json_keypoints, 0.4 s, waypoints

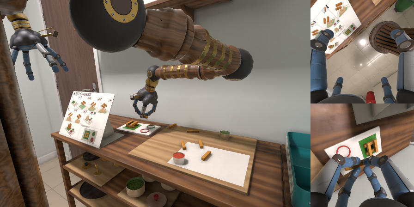R 724 -26 121, 26 42 -87, 92 15 35, 19, tips 0 -21 178, 16 0 176, 0 18 176, -21 1 178. L 367 281 404, 9 -16 -98, -25 -96 13, 195, tips 0 110 179, 110 0 179, 0 -110 179, -110 0 179. Camera -201 -402 411, 93 29 -23, 28 -96 -6
{"right": {"points": [692.8, -76.5, 224.9, 705.6, -29.1, 113.7, 741.9, -23.0, 127.4], "thumb": [0.0, -20.8, 177.7], "index": [16.1, 0.1, 176.1], "middle": [0.0, 18.1, 175.9], "ring": [-21.0, 0.9, 178.0]}, "left": {"points": [356.0, 300.6, 522.0, 340.8, 177.9, 418.5, 394.0, 384.6, 389.7], "thumb": [0.0, 109.8, 178.8], "index": [109.8, 0.0, 178.8], "middle": [0.0, -109.8, 178.8], "ring": [-109.8, 0.0, 178.8]}}

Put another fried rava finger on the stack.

{"right": {"points": [723.1, 1.6, 208.8, 732.6, 54.5, 101.0, 751.9, 62.6, 108.9], "thumb": [0.0, -15.2, 175.2], "index": [12.5, 0.1, 174.2], "middle": [0.0, 14.6, 174.1], "ring": [-12.4, -3.1, 174.3]}, "left": {"points": [356.1, 301.0, 521.8, 340.9, 178.2, 418.4, 394.1, 385.0, 389.4]}}
